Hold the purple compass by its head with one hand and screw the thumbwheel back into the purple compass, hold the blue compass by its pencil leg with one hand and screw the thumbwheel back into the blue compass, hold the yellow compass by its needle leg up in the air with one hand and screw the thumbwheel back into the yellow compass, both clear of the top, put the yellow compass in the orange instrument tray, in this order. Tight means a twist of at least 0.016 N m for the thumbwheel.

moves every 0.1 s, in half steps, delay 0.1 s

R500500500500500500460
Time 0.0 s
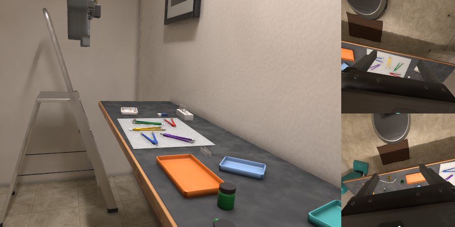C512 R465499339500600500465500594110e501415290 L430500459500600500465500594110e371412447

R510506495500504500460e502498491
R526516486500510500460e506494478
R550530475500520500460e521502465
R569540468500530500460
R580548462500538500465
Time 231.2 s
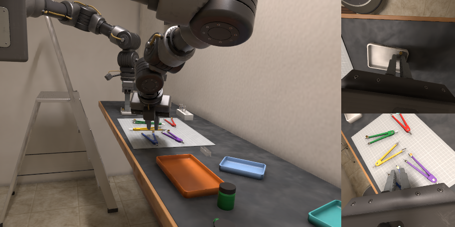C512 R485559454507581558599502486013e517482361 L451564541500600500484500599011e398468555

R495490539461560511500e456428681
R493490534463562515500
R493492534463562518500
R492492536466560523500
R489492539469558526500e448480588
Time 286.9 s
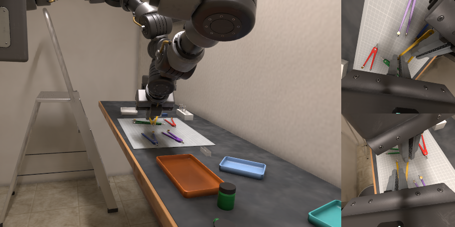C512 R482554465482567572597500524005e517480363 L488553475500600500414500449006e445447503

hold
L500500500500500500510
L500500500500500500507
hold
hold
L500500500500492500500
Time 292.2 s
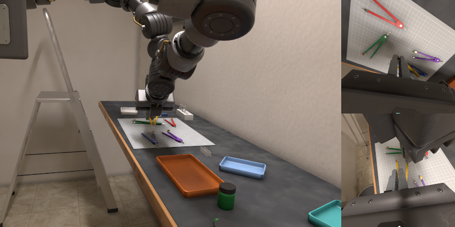C512 R482554465482567572597500524005e517479363 L488553475500600499542500409006e445447504

L500500500501630499500e499502504
L500500500500630500500e500500500
L500500500500628500500e500500500
L500500500500630500500e499498501
L500500500499604499500
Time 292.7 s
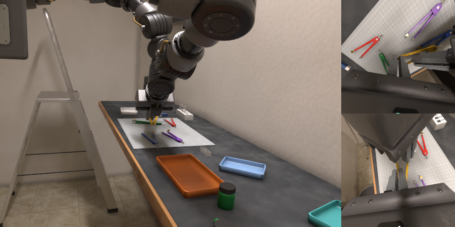C512 R482554465482567572597500524005e517479363 L488553475500600500437500423006e445447503

L500500500500554500500
L500500500500518500500
hold
hold
L500500500500498500510
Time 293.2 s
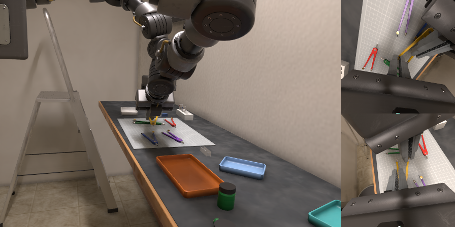C512 R482554465482567572597500524005e517479363 L488553475500600500413500450006e445446503

L500500500500498500508
hold
hold
L500498500500492500500
L500498500500452500500
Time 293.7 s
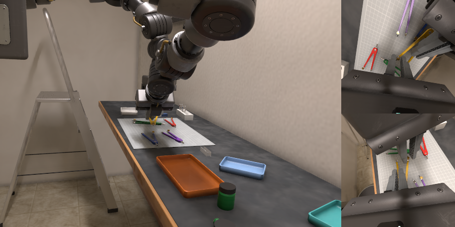C512 R482554465482567572597500525005e517479363 L488553475500600500414500449014e445447503

L500500500500404500500
L497502500500378500500
L499500501500372500500
L500500500500370500500
L500500500500370500500
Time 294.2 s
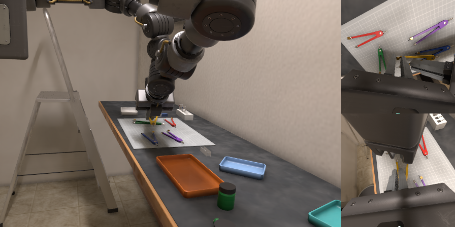C512 R482554465482567572597500525005e517479363 L488553475500600500483500401014e445452507

L501500499500372500500
L500500500500370500500
L499502499500370500500e499512507
L499500499500372500500e500500503
L500498500500372500500e500498500
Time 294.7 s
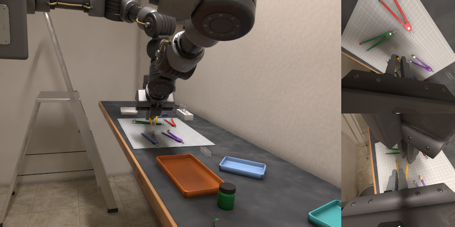C512 R482554465482567572597500525005e517479363 L488553475501600500582499443014e444460510

L499500499499372501500e500500500
L500500500499372501500e501496499
L500500500499372501500e503496497
L500500500500370500500e501498499
L499502499500370500500e500502500
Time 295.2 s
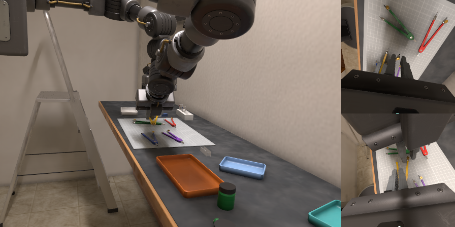C512 R482554465482567572597500525005e517479363 L488553475500600499588500548014e444459510

L499502499500370500500e500502500
L501498501499370501500e499504501
Re501504499 L500498500499370501500e499508501
L497500500500380500500e499506501
L499500501500422500500
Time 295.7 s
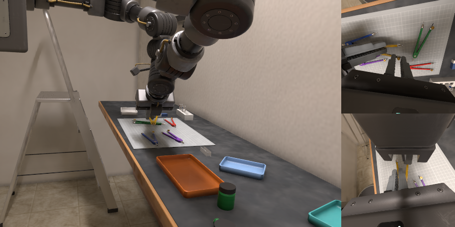C512 R481554465482567572597500525005e516478363 L488553475500600499494501600014e444460510

L501496501500466500500
hold
hold
hold
L499500499500502500486
hold
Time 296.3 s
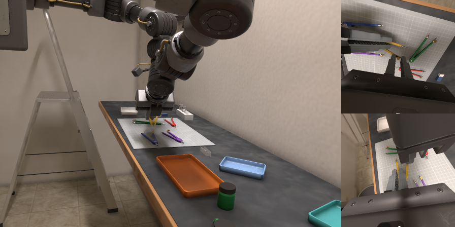C512 R482554465482567572597500525005e516479363 L488553475500600500470500595014e444461510

L500500500500500500500
hold
L500500500500526500500
L500500500500574500500
L500500500500612500500
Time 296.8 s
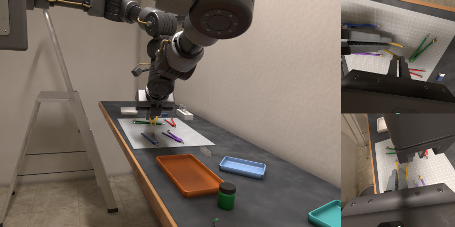C512 R482554465482567572597500524005e516479363 L488553475500600500476500597007e444461510

L500500500501626499500e504466490
L500500500501628499500
L500498500500630500500
L500498500500630500500e506464484
L500500500500630500500
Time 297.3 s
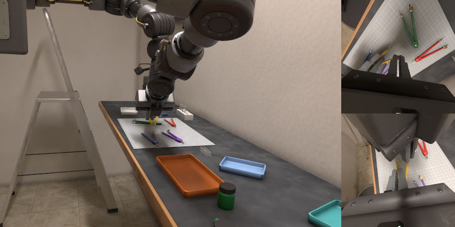C512 R482554465482567572597500524005e517479363 L488553475500600500572500570007e445454507

L500500500501628499500
L499502499501628499500
L500498500500630497500e498488496
L500498500499630499500e497502503
L499500501500630500500e499504504
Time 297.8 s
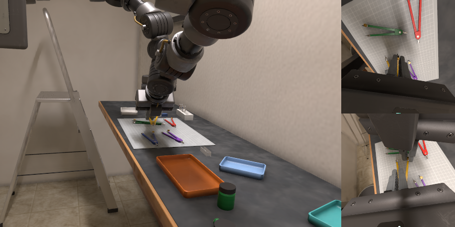C512 R482554465482567572597500524005e516479363 L488553475500600500594500466006e446447503

L501498501500630500500e501500501
L500500500500630500500e501502501
L500502500500628500500e500500500
L500502500500630497500e499500501
L500500500500630497500e499500501
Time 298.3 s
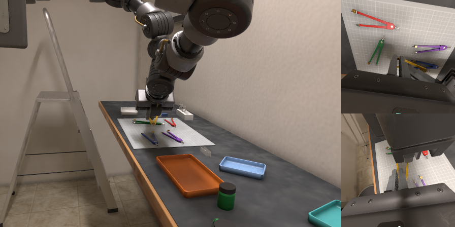C512 R482554465482567572597500524005e516478363 L488553475500600500510500401006e446448504

L500498500500630500500e500498500
L500498500500630500500e500500500
L500500500500604500500
L500500500500554500500e499502501
hold
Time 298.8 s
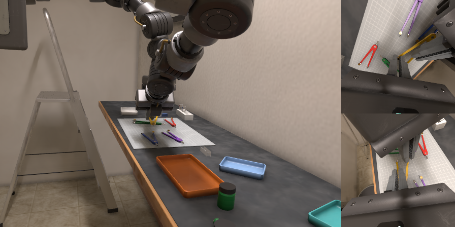C512 R482554465482567572597500524005e516479363 L488553475500600500417500444006e446447504

L500500500
hold
L500500500500500500510
L500500500500500500507
hold
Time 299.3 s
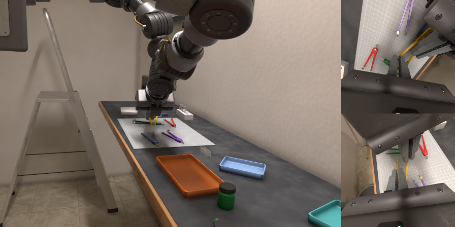C512 R482554465482567572597500524005e516479363 L488553475500600500414500450006e446447504

L500500500
L500500500499492499500
L499500499500450500500
L499500499500404500500
L500500500500378500500
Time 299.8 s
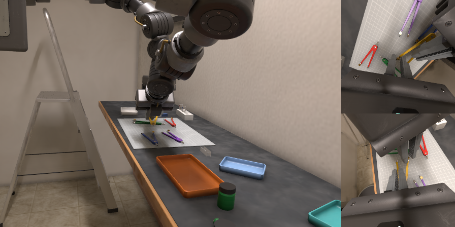C512 R481554465482567572597500525005e516479363 L488553475500600500427500432013e446448505

L500500503500372500500
L499500501500372500500
L499500499500372500500
L499500499500372500500
L500500500499370501500
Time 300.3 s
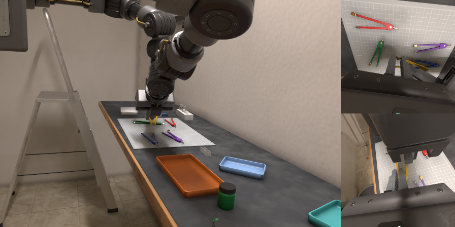C512 R482554465482567572597500525005e516479363 L488553475501600500528499404013e444457509

L500500500499370501500
L500500500500370500500
L500500500501372501500
L499500499500372503500
L499500499499370501500
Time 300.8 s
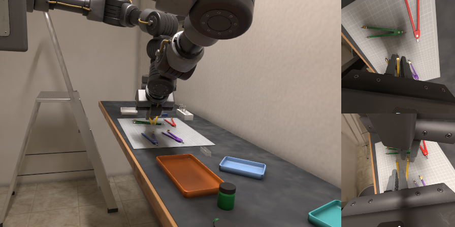C512 R482554465482567572597500525005e516479363 L488553475500600500599500483013e443466511

L500500500500370500500
L499500501500370500500
L500500500500370500500
L500500500500372500500
L501500499500372500500
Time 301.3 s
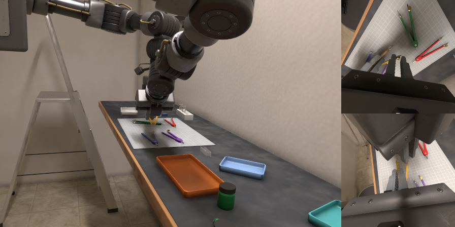C512 R482554465482567572597500525005e516479363 L488553475501600500558500582013e442473512

L499500499499370501500
L499500499499378501500
L500500500500420500500
L500498500500466500500
hold
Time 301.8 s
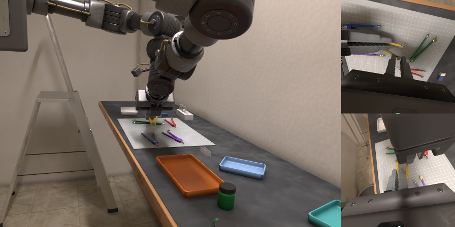C512 R482554465482567572597500525005e516479363 L488553475500600500471500596013e442473511

hold
Le512412492
hold
hold
hold
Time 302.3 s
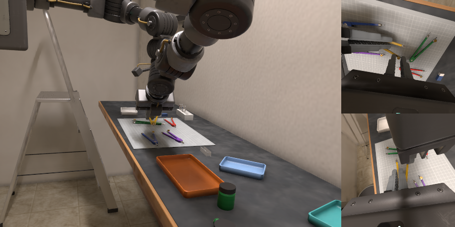C512 R482554465482567572597500525005e516479363 L488553475500600500471500596013e444462510

L500500503
hold
L500502500
hold
hold
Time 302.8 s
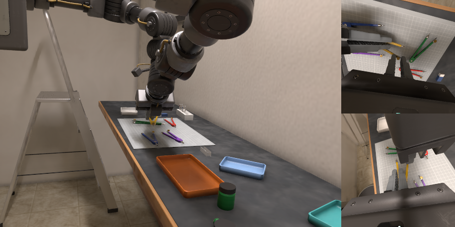C512 R482554465482567572597500525005e516479363 L488553475500600500471500596013e444462510

hold
hold
L500500500500500500486
hold
hold
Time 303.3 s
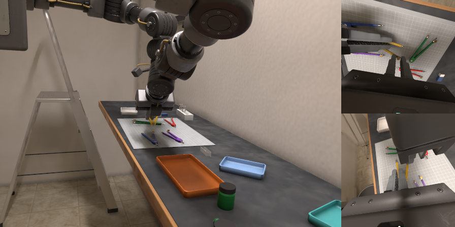C512 R482554465482567572597500525005e516479363 L488553475500600500471500596007e444462510

hold
L499500501500526500500
L499500501500574500500
L500500500500612500500
L499500499501626499500e505466488
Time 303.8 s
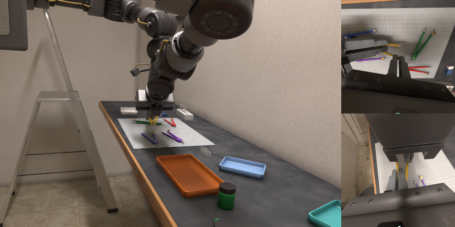C512 R482554465482567572597500525005e516479363 L488553475500600499502501600006e444461510

L499500499501628499500
L500500500501630499500
L497502500500630500500e505466483
L500498500500630500500
L500498500501628499500
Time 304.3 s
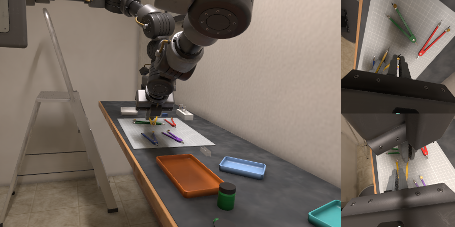C512 R481554465482567572597500524005e516478363 L488554475500600499591500542006e445453507

L500496500501628499500
L500500500501630499500e502486491
L500500500500630500500e501498499
L501500501500630500500e499504504
L499502501500630500500e499500501
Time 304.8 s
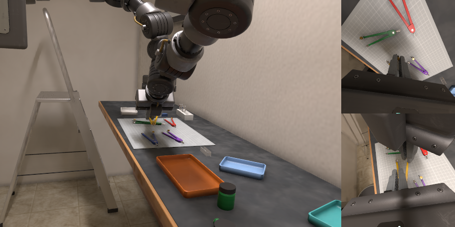C512 R482554465482567572597500524005e516478363 L488553475500600500577500436006e446447504

L500500500499628499500e499500501
L500498500499630499500e499500501
L500498500501630499500e499504504
L500500500501630499500e499502501
L500500500500630500500e500496500
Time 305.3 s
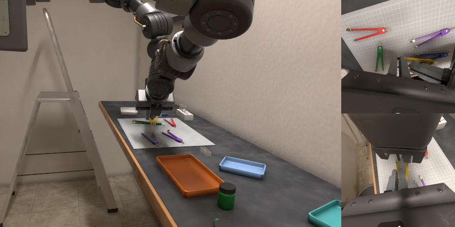C512 R482554465482567572597500524005e516479363 L488553475500600500476500403006e446448504

L500500500500630500500e500498500
L500498500500602500500
L499502499500556500500
L500500500
hold
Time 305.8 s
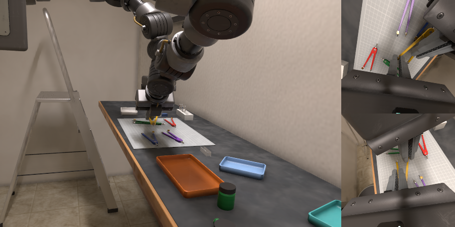C512 R482554465482567572597500524005e516479363 L488553475500600500413500450006e446447503

hold
L500500500499500499510
L500500500499500499507
hold
hold
hold
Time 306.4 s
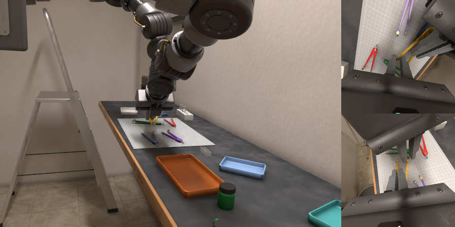C512 R482554465482567572597500525005e516479363 L488553475500600499413500450014e446447504

hold
L500498500500472500500
L500498500500426500500
L500500500500388500500
L499500499499374501500
L500500500499370501500
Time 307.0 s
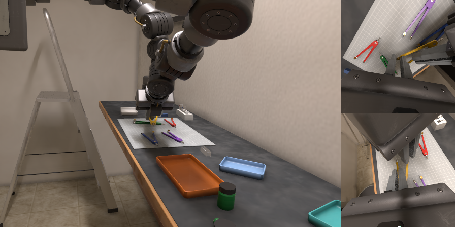C512 R482554465482567572597500525005e516479363 L488553475501600500442500418013e445450506

L500500500500370500500
L499500499501370501500
L500500500501372501500
L500500500500372500500e499516504
L499500501500370500500e497506503
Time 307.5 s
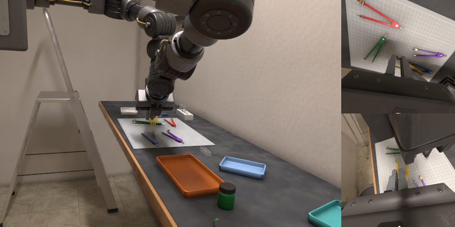C512 R482554465482567572597500525005e516479363 L488553475500600500548500413013e444459509

L500498500500370500500
L499500499499372501500
L499500499499372501500
L500500500500370500500e501480496
L500500500500370500500
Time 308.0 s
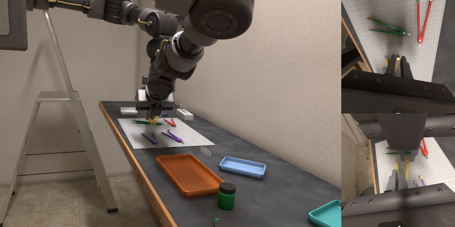C512 R482554465482567572597500525005e516479363 L488553475500600499600500506013e443464511

L499498501500372500500
L499500499499372501500
L500500503499370501500
L499500501499370501500e505466494
L500500500500370500500
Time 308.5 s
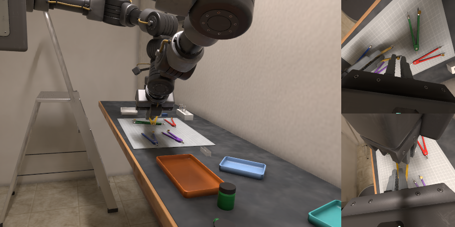C512 R482554465482567572597500525005e516479363 L488553475500600499538500592013e443466511

L500496500501398501500e504476493
L497500497499446501500
L500500503500482500500
L499502501
hold
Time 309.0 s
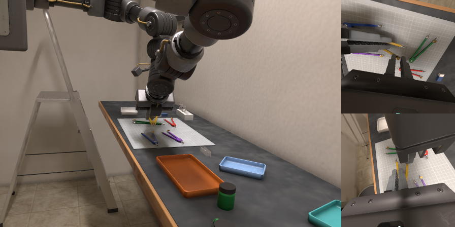C512 R482554465482567572597500525005e516479363 L488553475500600500470500595013e444461510

hold
hold
L500502500
hold
hold
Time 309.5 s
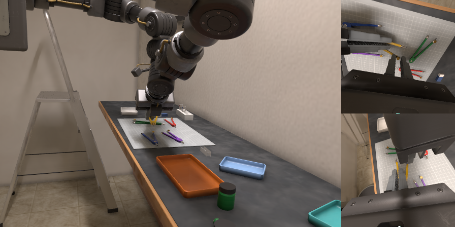C512 R482554465482567572597500525005e516479363 L488553475500600500470500596013e444461510

hold
L500498500500500500486
hold
L500500500
hold
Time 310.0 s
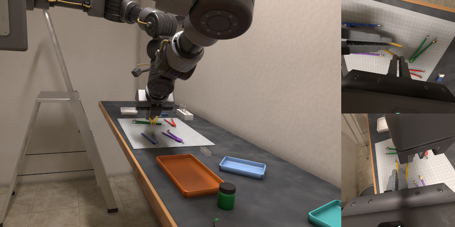C512 R482554465482567572597500525005e516479363 L488553475500600500470500596006e444461510

L500500500500508500500
L500500500500550500500
L500500500500596500500
L500500500500624500500e504468490
Re500498500 L500498500501628499500
L499498499501628499500
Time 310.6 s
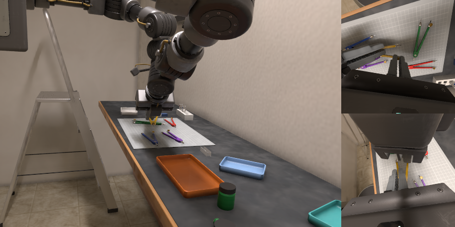C512 R482554465482567572597500524005e516479363 L488553475500600500525500597006e444458509

L500496500500628500500
L499504499500628500500
L500500500500628500500
L500498500500630500500
L499498499500630500500e501480490
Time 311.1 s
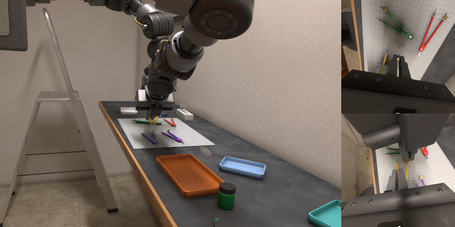C512 R482554465482567572597500524005e516479363 L488553475500600500598500521006e446450505

L499498499500630497500e500492500
L500500500499630499500e499500504
L499500501500628500500e499502504
L499502501500628500500e499502501
L500498500500630500500e499500504
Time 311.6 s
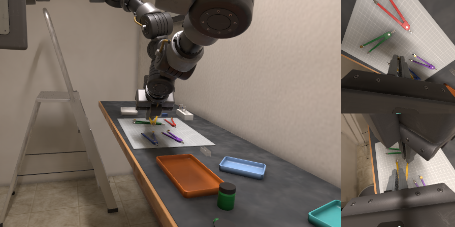C512 R481554465482567572597500524005e516479363 L488553475500600500561500421006e446448504

L500500500500630500500e500502503
L500500500499630499500e500498500
L500502500499630499500e500498500
L500500500500630500500e499500501
L500498500501620499500
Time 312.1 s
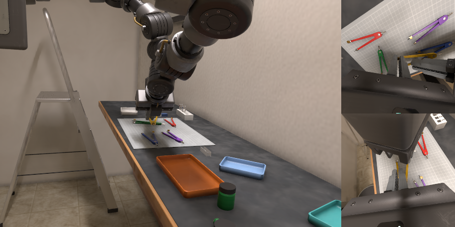C512 R482554465482567572597500524005e516478363 L488553475500600499455500411006e446448504

L499500501500578500500
L500498500500534500500
hold
hold
L500500500500498500510
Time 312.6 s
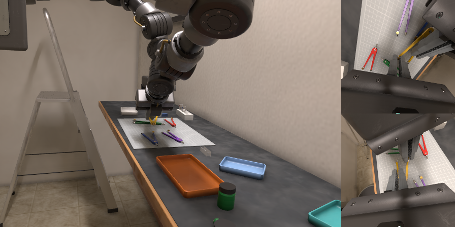C512 R482554465482567572597500524005e516478363 L488553475500600500413500450006e446446503

L500500500500500500507
hold
hold
L500500500500490500500
L500500500500450500500
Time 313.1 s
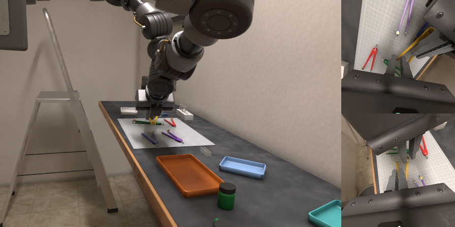C512 R482554465482567572597500525005e516479363 L488553475500600500414500450013e446446503

L500498500500404500500
L500498500499378499500
L499500501500372500500
L497500500500370500500
L499500499500370500500
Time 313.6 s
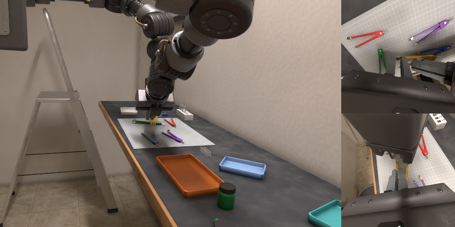C512 R482554465482567572597500525005e516479363 L488553475500600500483500401013e445452507

L499500499500370500500
L500500500499370501500
L501500501499370501500e499516504
L500500500500372500500
L500498500501372501500e500500497
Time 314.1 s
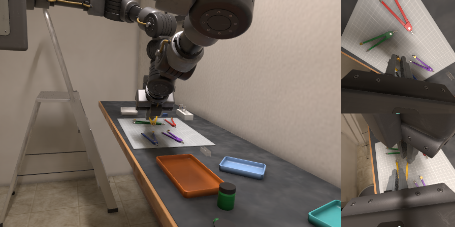C512 R482554465482567572597500525005e516479363 L488553475500600499582499442013e444460510

L499500499500370500500e501494499
L500500500500370500500e503490497
L500500500500372500500
L500498500499372501500
L500500500499370501500
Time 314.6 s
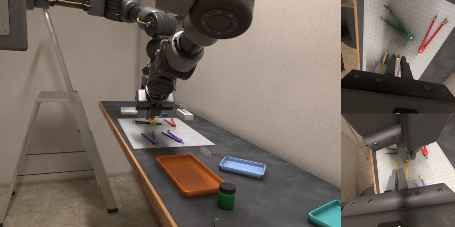C512 R482554465482567572597500525005e516479363 L488553475501600500588500548013e444460510

L500500500500370500500e504484496
L499500499500370500500
L497498500500370500500
L499500499499380501500
L500500503499420501500
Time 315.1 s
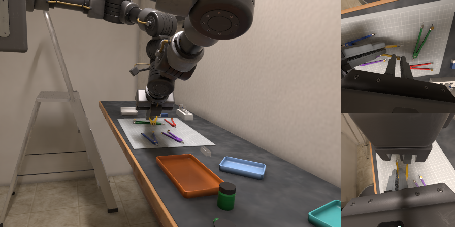C512 R482554465482567572597500525005e516479363 L488553475500600500495500600013e443463511

hold
Le505462494
hold
hold
L499500499500500500500
